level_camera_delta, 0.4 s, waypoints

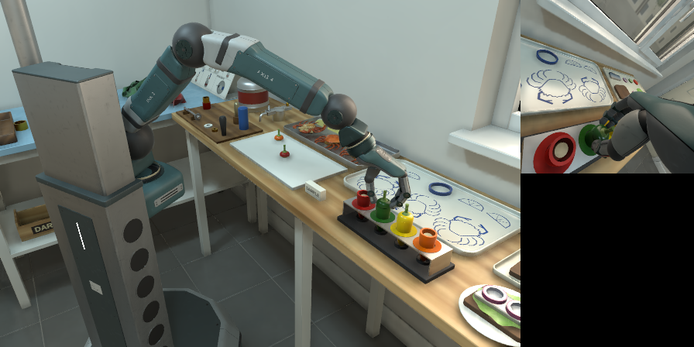R 265 506 811, 0 100 0, 93 0 -36, 27, tips 16 24 124, 24 66 125, 7 66 125. Base. Camera 605, -2 46 89, 100 4 0

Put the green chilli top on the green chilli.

R500500500500500500507t500495500i500505500m500505500 B500500500
